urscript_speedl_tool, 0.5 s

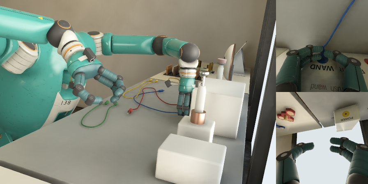R -51 186 610, 63 57 -53, 65 -1 76, 37, tips 0 -28 129, 12 27 130, -12 27 130. L 204 333 982, 4 99 -10, 39 7 92, 3, tips 0 13 130, 12 -6 132, -12 -8 132. Base. Camera 1189, 2 25 97, 100 -8 0

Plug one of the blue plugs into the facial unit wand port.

speedl(in_tool([0.000, 0.000, 0.000, 0.00, 0.00, 0.00]), a=5) # right
rq_move(181) # right
set_thumb([0.000, 0.000, 0.000]) # right
set_index([0.000, 0.000, 0.000]) # right
set_middle([0.000, 0.000, 0.000]) # right
speedl(in_tool([0.002, -0.001, 0.001, 0.00, 0.00, 0.00]), a=5) # left
rq_move(182) # left
set_thumb([0.000, 0.084, 0.042]) # left
set_index([0.000, -0.087, 0.032]) # left
set_middle([0.000, -0.088, 0.032]) # left
set_base([0.001, 0.000, 0.000])
